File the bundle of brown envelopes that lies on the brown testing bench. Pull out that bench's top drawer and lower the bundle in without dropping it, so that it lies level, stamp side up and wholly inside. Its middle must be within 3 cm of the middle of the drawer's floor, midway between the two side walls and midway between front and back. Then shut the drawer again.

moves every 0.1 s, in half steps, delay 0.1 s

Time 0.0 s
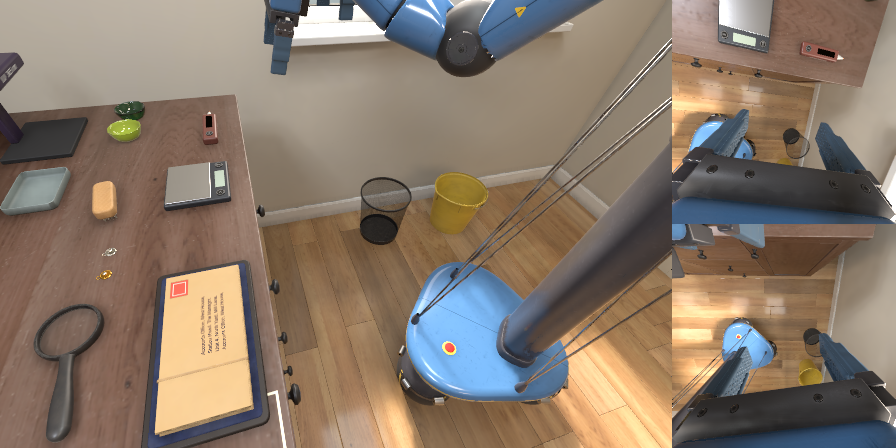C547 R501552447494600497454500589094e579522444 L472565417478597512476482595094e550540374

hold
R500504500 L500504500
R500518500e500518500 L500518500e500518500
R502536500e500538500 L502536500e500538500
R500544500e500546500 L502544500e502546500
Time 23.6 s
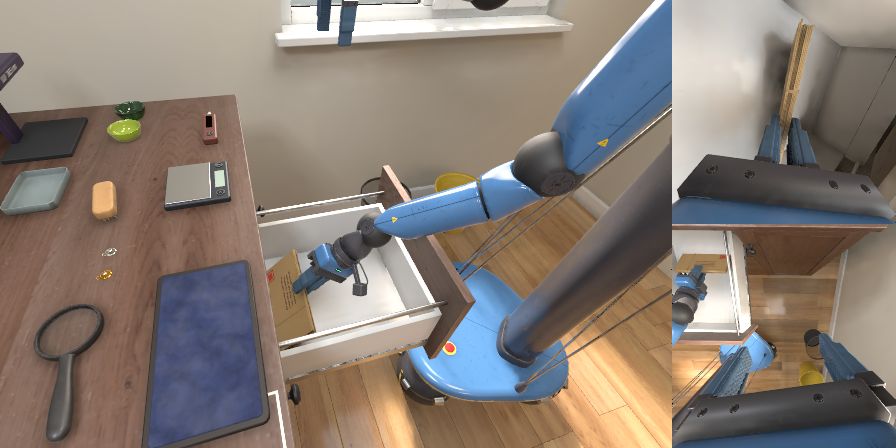C547 R501565447494600497454500589094e579535444 L486669348432570480432429481029e584574348

L502516502502500500540
L502520500500500500530
L502522500
L502522502
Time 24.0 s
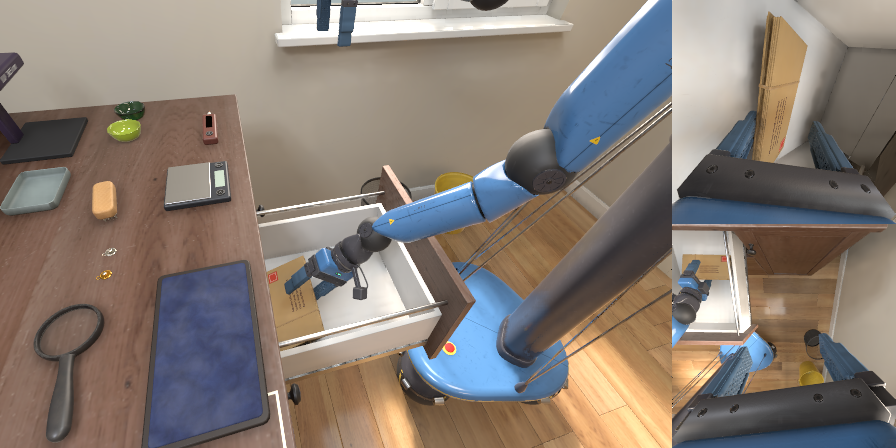C547 R501565447494600497454500589094e579535444 L486673348432570480432429481080e579573349

L504520502
L504514502
L504508500
L506506500502500496500
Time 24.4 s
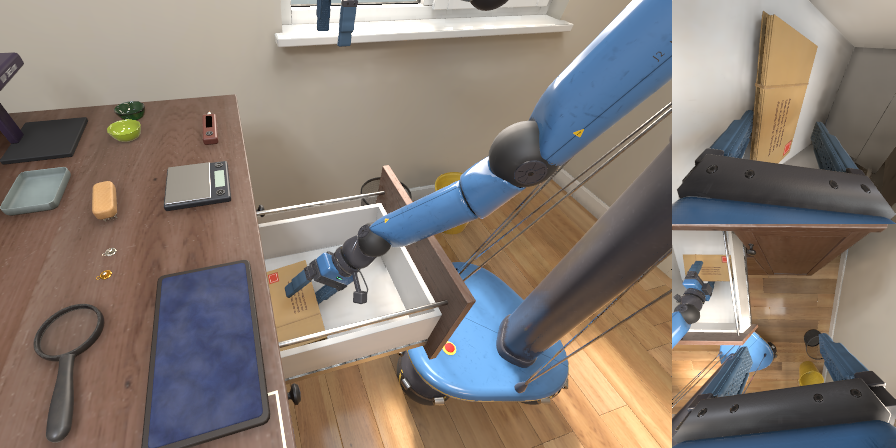C547 R501565447494600497454500589094e579535444 L487677348432570480432429481080e574571351

L508502500502500494500
L514504502502500492500
L516504504502500490500
L518504504502500488500
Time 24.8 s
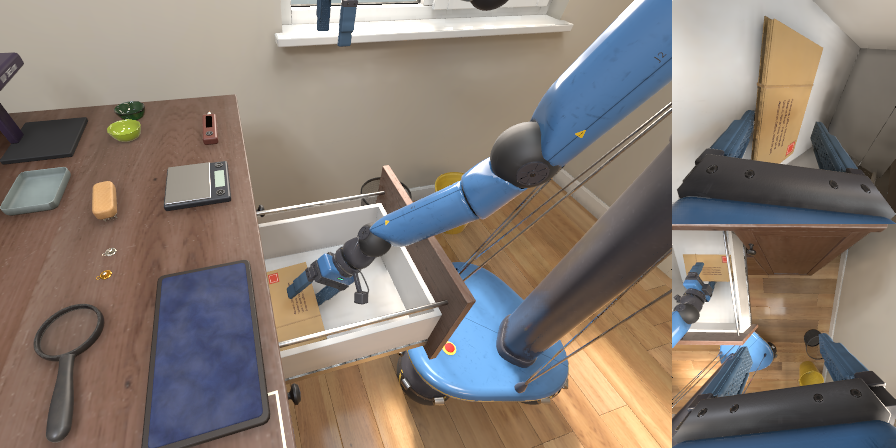C547 R501565447494600497454500589094e579535444 L488677349435574481429433479080e577572350

L520504506504500486500
L516502504504500488500
L512498504502500492500
L506498502502500496500
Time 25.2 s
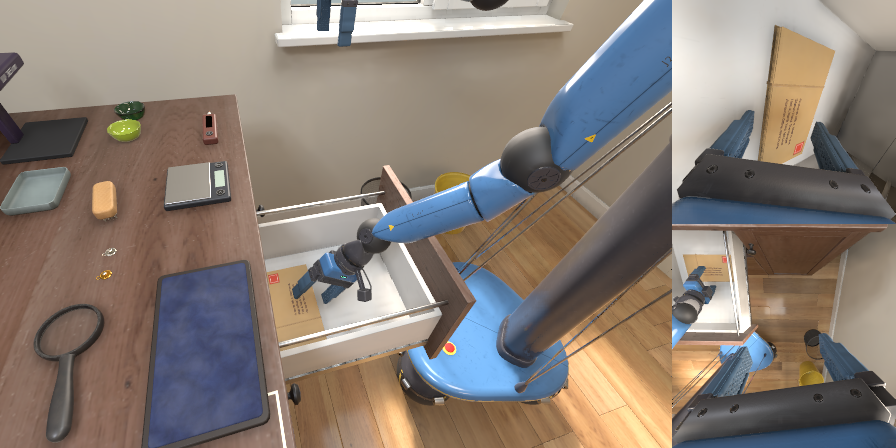C547 R501565447494600497454500589094e579535444 L492678350442580483423440478080e581573349

hold
L498498500
hold
L500496500500500500460
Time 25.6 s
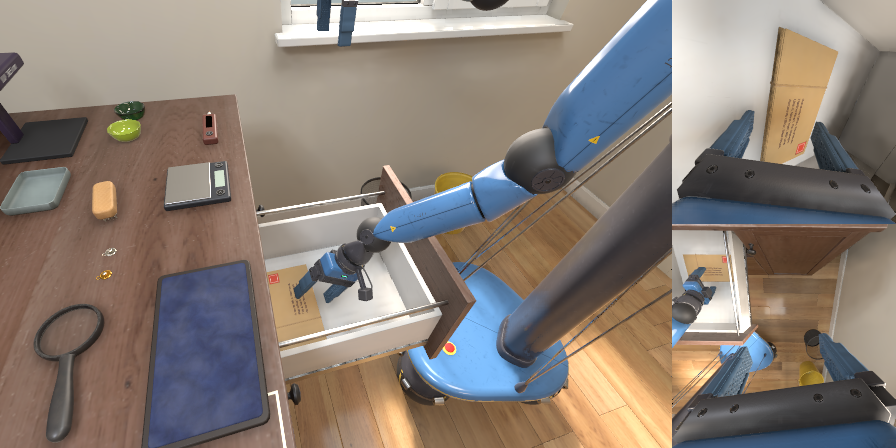C547 R501565447494600497454500589094e579535444 L493678350443581483423441477080e581574349

L506482500500500500460
L512464502500500498460
L518440506
L524418508500502500460
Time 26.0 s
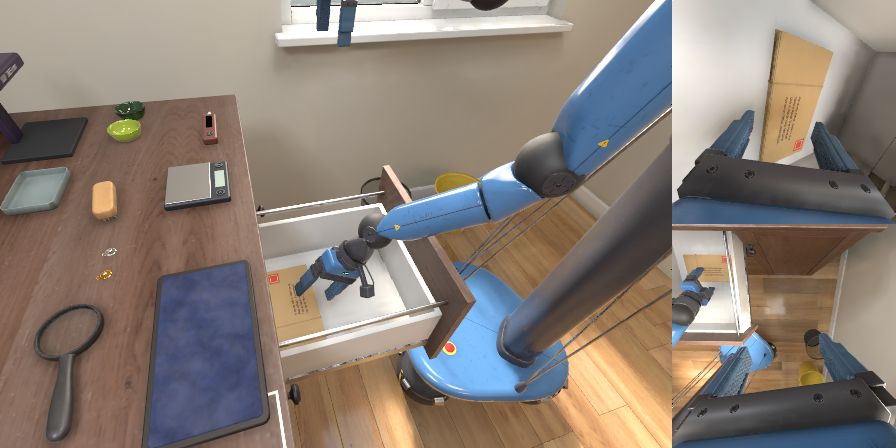C547 R501565447494600497454500589094e579535444 L494672350444581484422442477069e591576347

L532406508500502500460
L534402510500502502473
L536402512500504504500
L538402512498504506500
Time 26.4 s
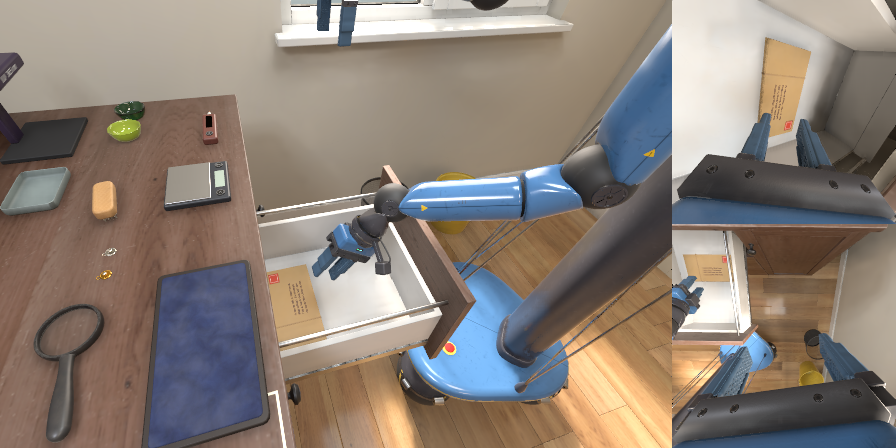C547 R501565447494600497454500589094e579535444 L501651353443581485422441479023e610576343

L542404512498506506500
L546408512498506506500
L556418516498506508500
L568430520498506508500
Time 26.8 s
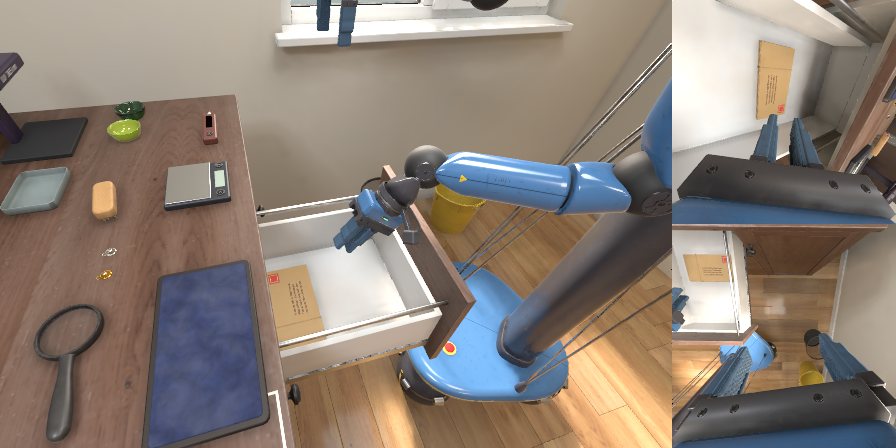C547 R501565447494600497454500589094e579535444 L512630356439578487424438483020e624574337

L580444524498504506500
L590454526498504506500
L594460526498506506500
L592466524500506506500
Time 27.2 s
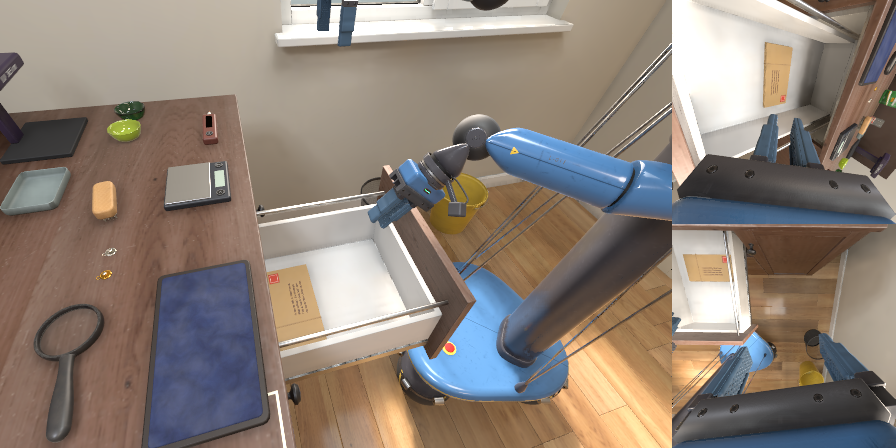C547 R501565447494600497454500589094e579535444 L530618361435575488426434487020e635567320

L584480524
L576492522500502502500
L572504522
L572516522500500502500
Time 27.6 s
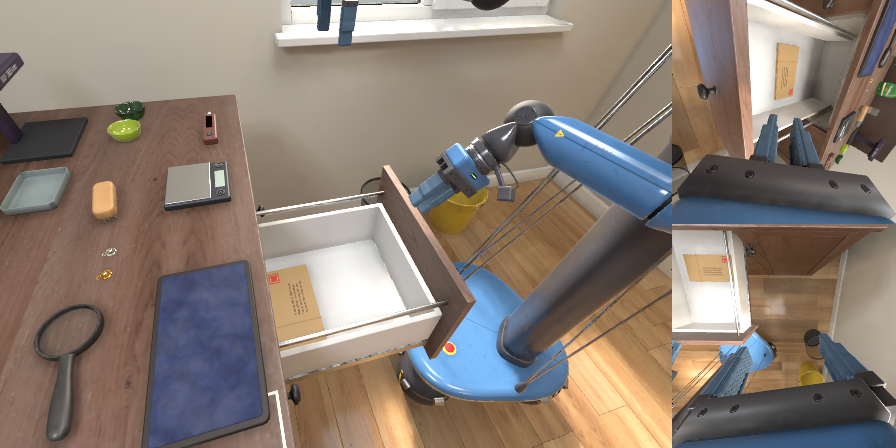C547 R501564447494600497454500589094e579535444 L549614366433574490427432489020e623563300

L568532520
L546556514
L524580508
L510592502
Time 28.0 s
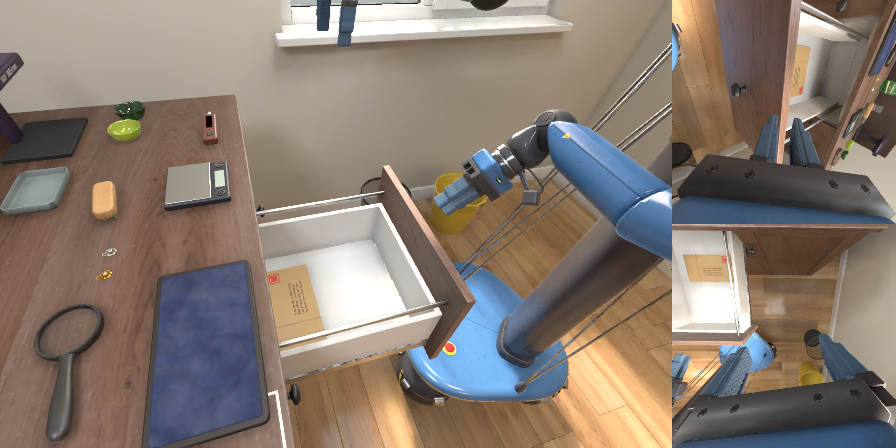C547 R501565447494600497454500589094e579535444 L561624370432573490428432489020e605564299

L502588500
L500566500
L500542500
L492520498
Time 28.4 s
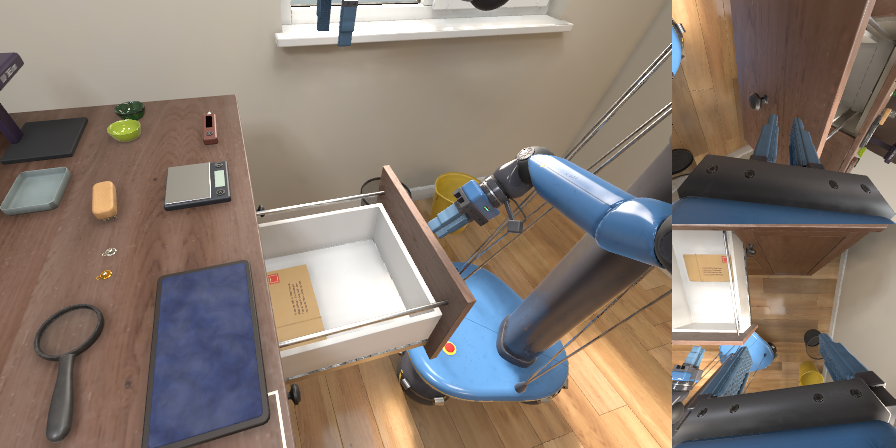C547 R501565447494600497454500589094e579535444 L562640370432573489428431489020e605566303

L484504496
L474498492
L464498488
L454500486
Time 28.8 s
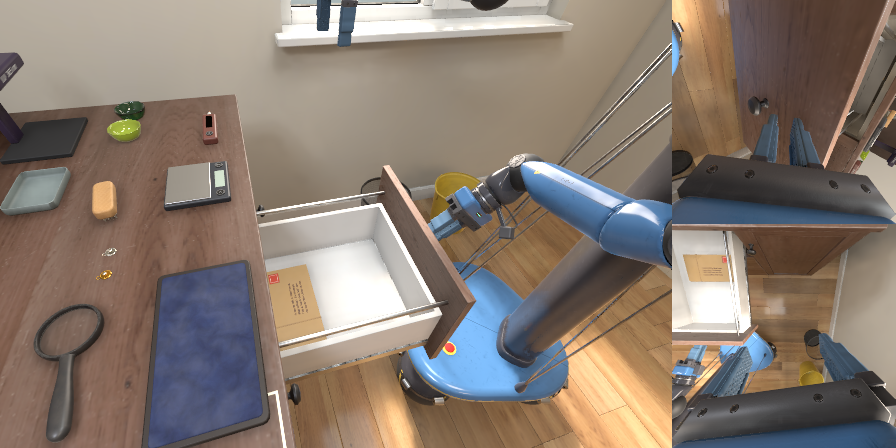C547 R501565447494600497454500589094e579535444 L557642369433573490428432489019e614566304

L442500484
L432500480
L422500478
L416500478
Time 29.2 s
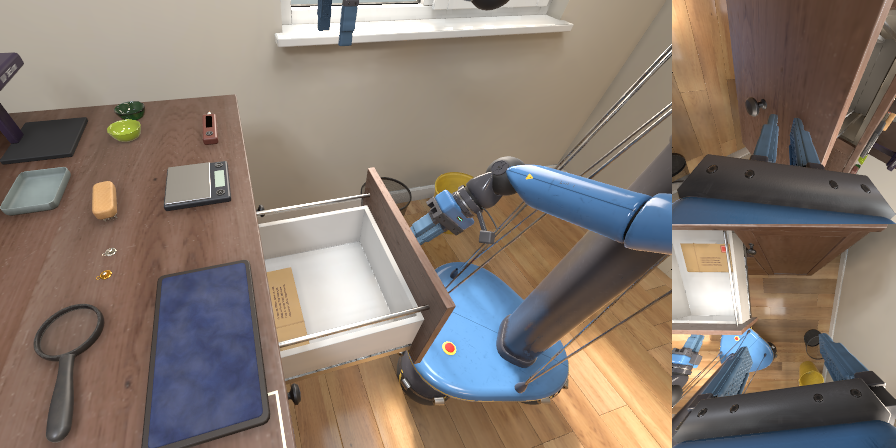C547 R502564447494600497454500589094e579535444 L544642365433573490427432489020e629567315

L410498476
L406498474500500502500
L406498474498500504500
L406500474498500504500
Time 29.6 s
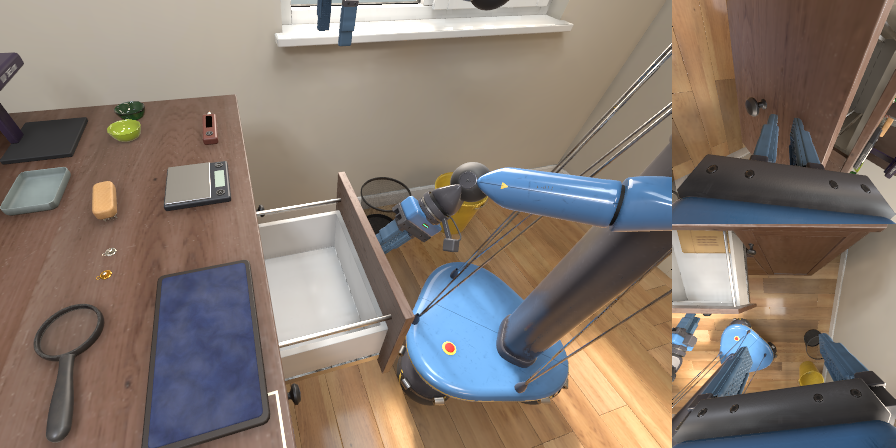C547 R502564447494600497454500589094e579535444 L524642359432573490428432489020e629572332

L406500474
L406498472500498502500
L408498474500498504500
L410500474
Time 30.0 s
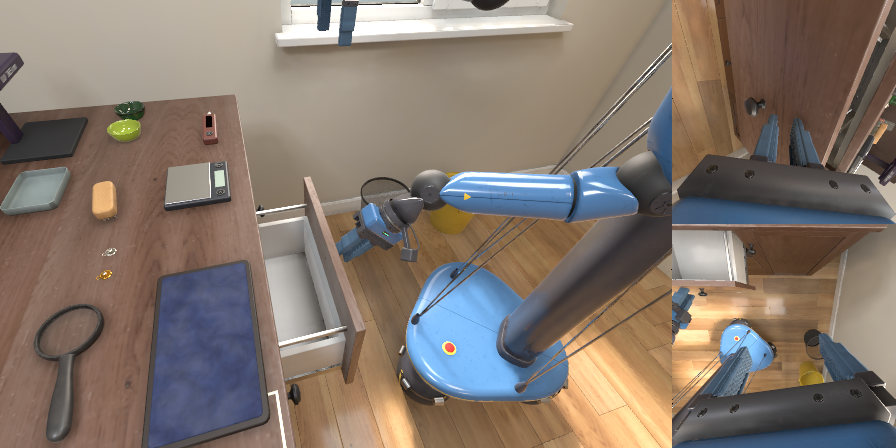C547 R501564447494600497454500589094e579535444 L503642353431572489429430489020e615576342

L410500474498500502500
L414500474498500502500
L420498476500500502500
L434498480500500502500
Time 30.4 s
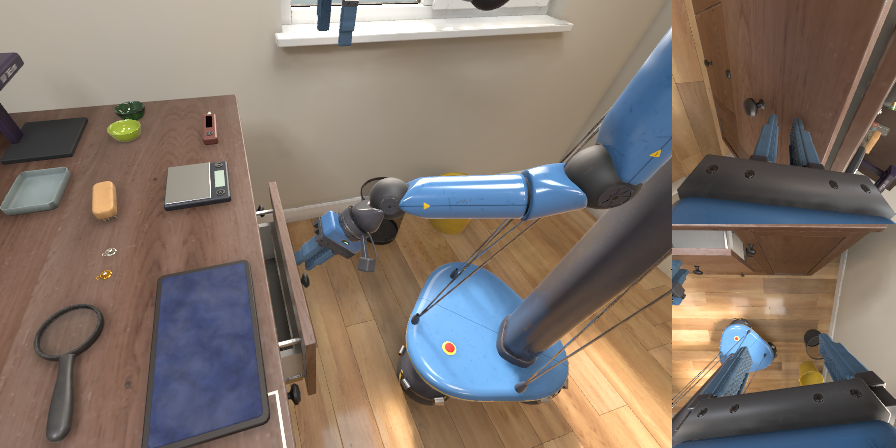C547 R501564447494600497454500589094e579535444 L485642348430570489430429490020e602576345

L448500486
L466500490
L480498494
L492498498
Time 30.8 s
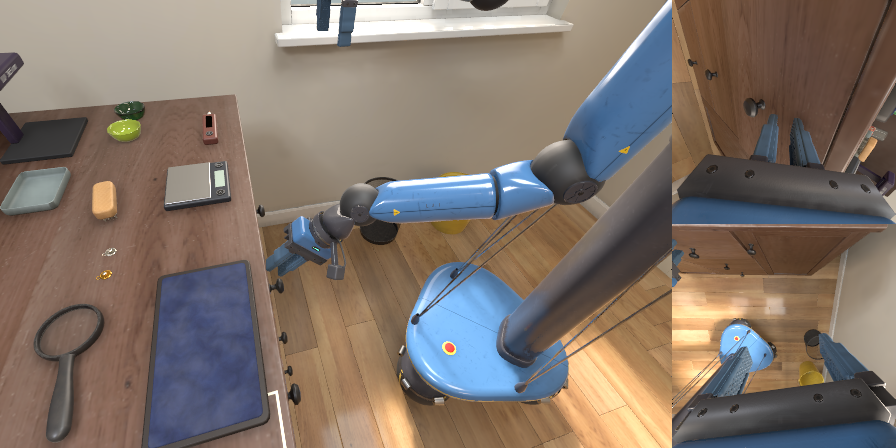C547 R501565447494600497454500589094e579535444 L473642344429570489431428490020e590575345

L498498500
hold
hold
L522496506500500502540
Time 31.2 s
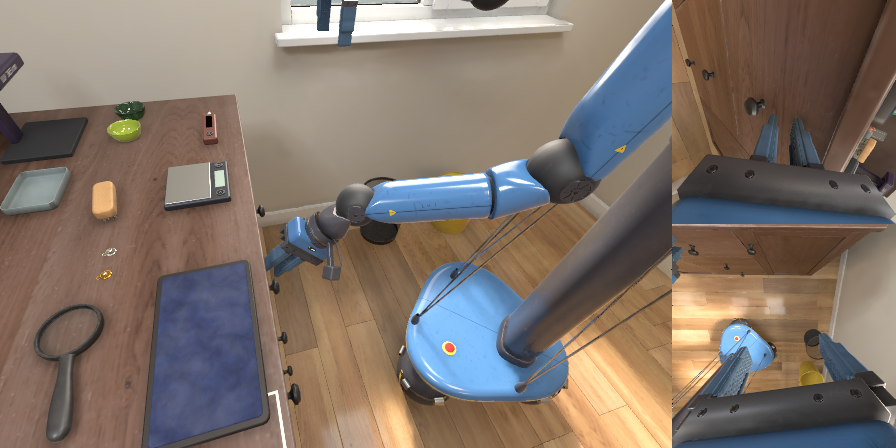C547 R501565447494600497454500589094e579535444 L472642344429570489431428490020e589575345

L546492512500500502540
L566484518500500500540
L578474522500500500540
L580466522500500500540
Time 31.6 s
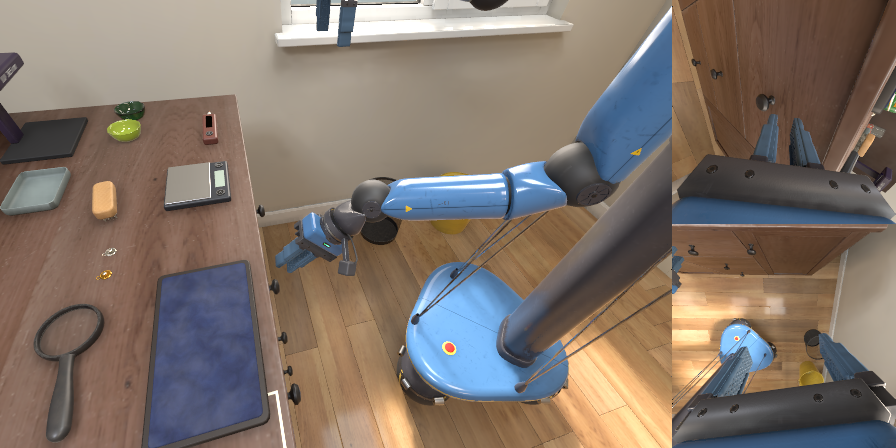C547 R501565447495600497454500589094e579535444 L481640347429569489431428490023e599576345

L574460522500500500540
L564462520500500500540
L554468516500500500528
L536478510
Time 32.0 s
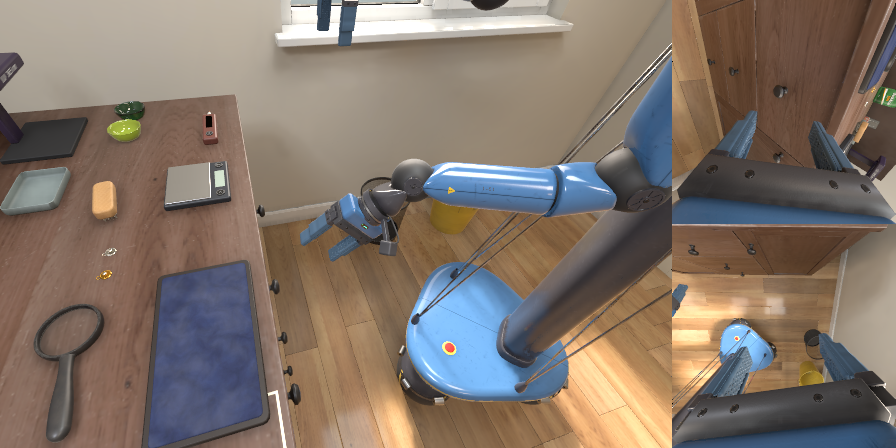C547 R501564447494600497454500589094e579535444 L499631352429569489431428490088e618575341

L522486506
L510492504
hold
hold
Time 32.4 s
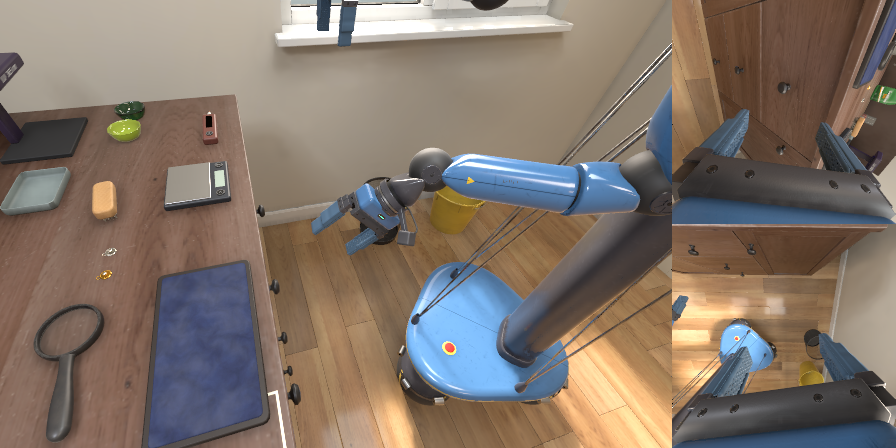C547 R501564447494600497454500589094e579535444 L503628353429569489431428490094e621574340

hold
hold
hold
L502500500
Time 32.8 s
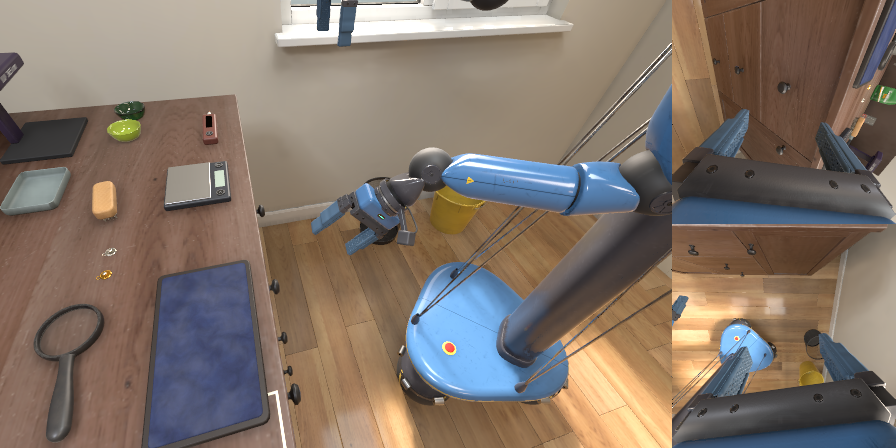C547 R501565447494600497454500589094e579535444 L503628353429569489431428490094e621574340

hold
hold
hold
hold
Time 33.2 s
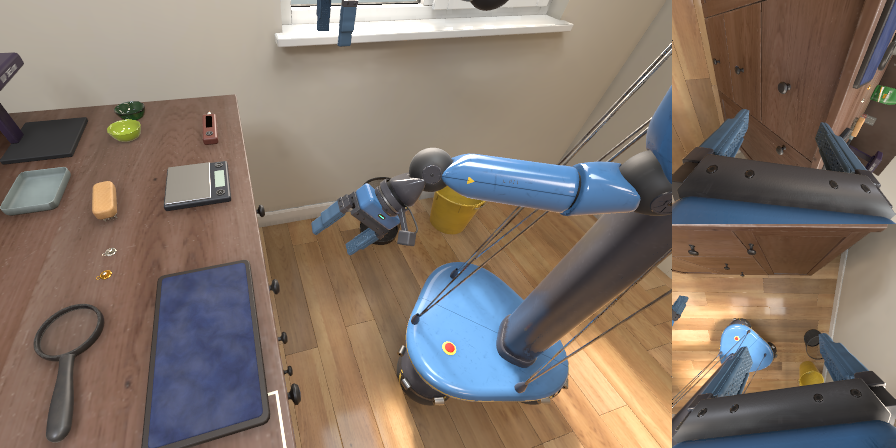C547 R501565447494600497454500589094e579535444 L503628353429569489431428490094e621574340

done
